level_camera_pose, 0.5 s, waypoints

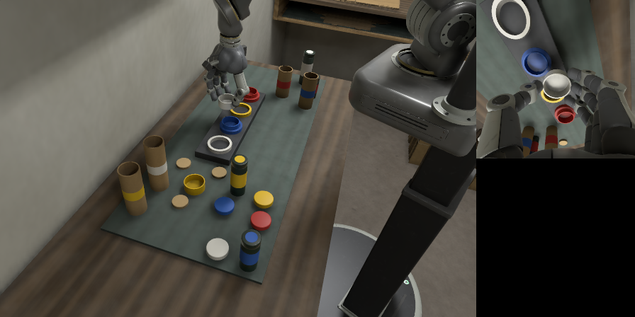R -3 602 965, -1 100 1, -70 -1 72, 52, tips 0 -36 176, 30 30 177, 0 39 179, -30 30 177. Base. Camera 720, 3 67 74, 100 -5 0
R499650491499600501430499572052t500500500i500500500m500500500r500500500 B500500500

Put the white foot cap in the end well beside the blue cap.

R496653461499600501430499572038t500506499m500490498
